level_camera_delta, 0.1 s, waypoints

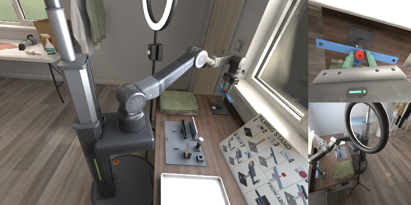R 584 554 973, 0 100 0, 28 0 -96, 37. Base. Camera 743, 4 59 81, 100 -6 0

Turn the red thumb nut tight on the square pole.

R500500501500496500500 B500500500
